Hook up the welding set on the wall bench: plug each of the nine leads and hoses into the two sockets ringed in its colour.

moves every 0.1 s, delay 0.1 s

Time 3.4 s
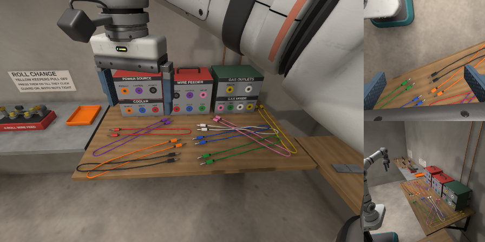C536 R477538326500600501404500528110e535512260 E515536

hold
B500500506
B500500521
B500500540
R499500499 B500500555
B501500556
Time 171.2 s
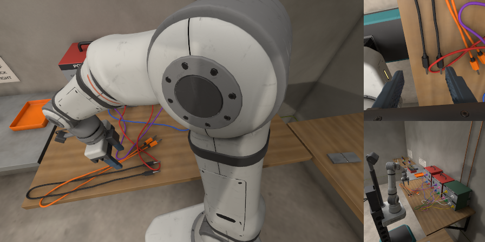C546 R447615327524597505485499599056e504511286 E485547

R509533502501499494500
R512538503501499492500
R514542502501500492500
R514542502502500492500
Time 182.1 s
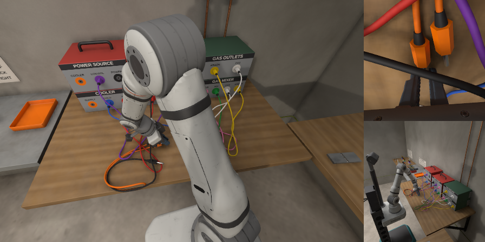C546 R482648367547587517466500594012e491522314 E485547

hold
hold
hold
hold
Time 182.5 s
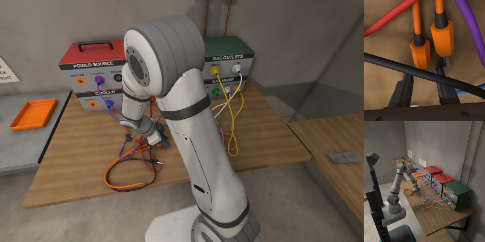C546 R482648367547587517466500594031e491522314 E485547

R499499501
R497499506
R497500509
R498500507
R499500502
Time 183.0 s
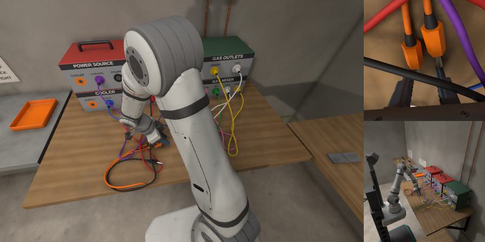C546 R481648369547587517466500594031e491523315 E485547

R497500497
R494500493
R490500490
R486500488
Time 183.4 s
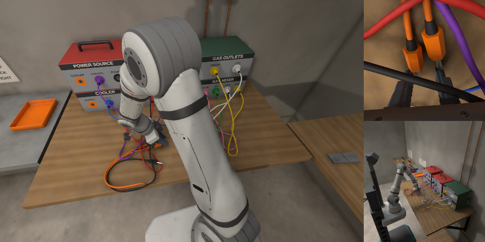C546 R478648367547587517466500594031e490523314 E485547

R483500489
R483500491
R486500493
R491500496
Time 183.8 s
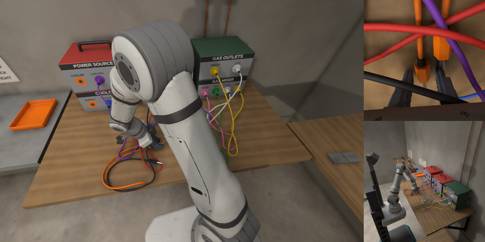C546 R472648364547587517466500594031e486523313 E485547

R496500498
R499500499
hold
hold
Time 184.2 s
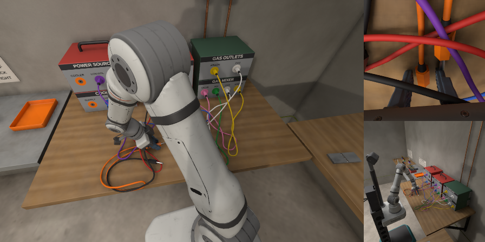C546 R471648363547587517466500594031e486524313 E485547

hold
R500500500500500500469
hold
hold
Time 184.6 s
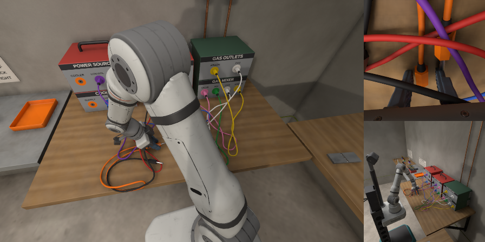C546 R471648363547587517466500594031e486524313 E485547

hold
hold
hold
hold
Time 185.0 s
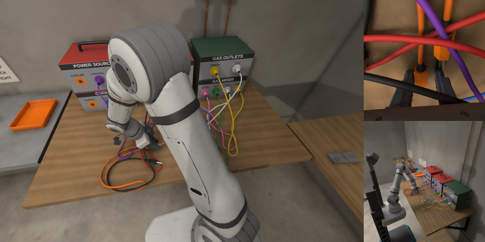C546 R471648363547587517466500594019e486524313 E485547

hold
hold
hold
hold
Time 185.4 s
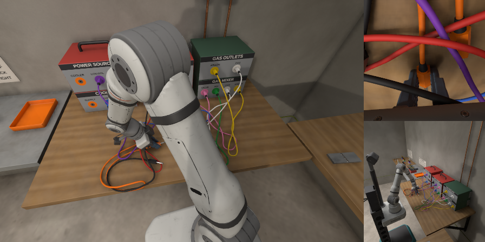C546 R471648363547587517466500594016e486524313 E485547

hold
hold
hold
R498493499
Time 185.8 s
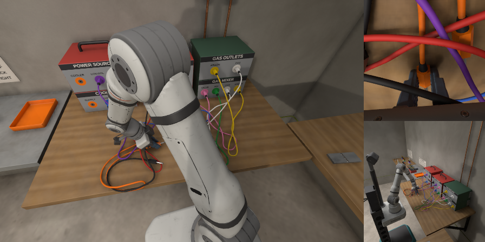C546 R471648363547587517466500594016e486524313 E485547

R495484498500498500500
R491469497500494500500
R488456496500490501500
R485443495500487501500
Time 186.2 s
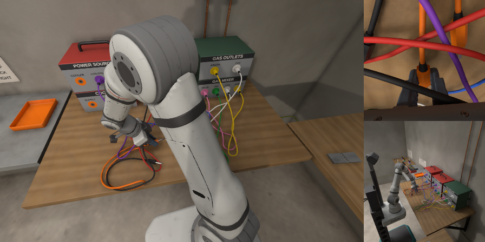C546 R467634362544587522457499590016e490519306 E485547

R484435493500486501500
R483431493499485500500
R482431493499484500500
R479436497499484500500
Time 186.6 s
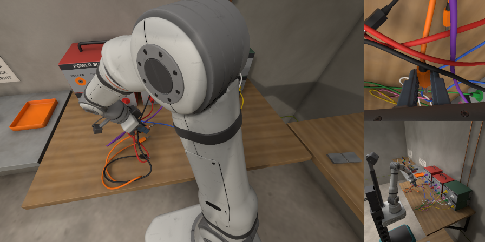C546 R461611360539587529441499581016e502512293 E485547

R473445502499484501500
R460464514499485501500
R448482526500485500500
R439496535500484500500
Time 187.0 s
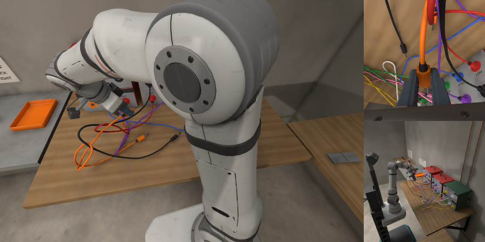C546 R443594367531588537424500565016e500513293 E485547

R436500537500484501500
R436500537500484501500
R435501537500484501500
R435502538500484501500
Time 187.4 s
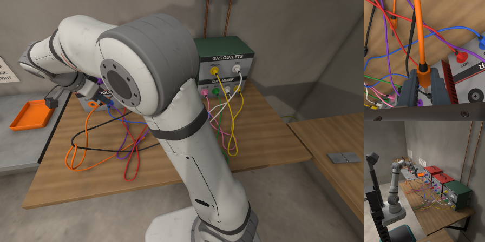C546 R421594380523588541413500549016e483522304 E485547

R436501538500484501500
R436501537500484501500
R438505535500484501500
R450519528500484501500
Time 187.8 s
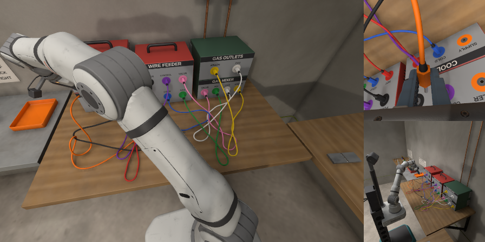C546 R397595395514588545404501529016e466538316 E485547

R465535520500484501500
R481553511500484501500
R492565505499484501500
R498571502499484501500
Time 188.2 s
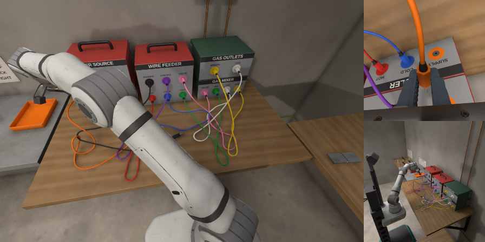C546 R387617401502589546400500504016e460546320 E485547

R499567503499485500500
R497553510499486500500
R496537517499489500500
R497520519500493501500
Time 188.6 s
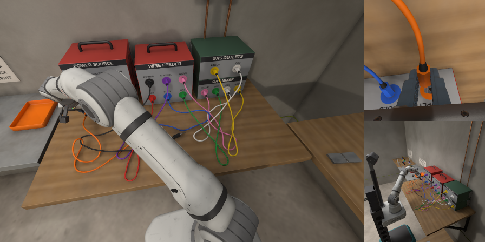C546 R386637405494589544401500486016e459551325 E485547

R498510514
R498503507500499500500
hold
R500500501500500500500
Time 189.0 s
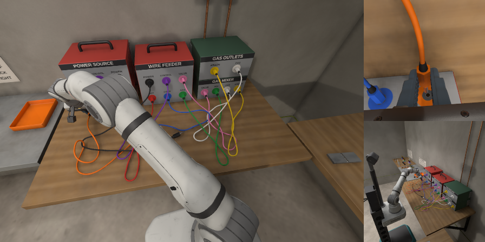C546 R385639408493589544401500485016e458554327 E485547

hold
hold
R499499507
R498500514
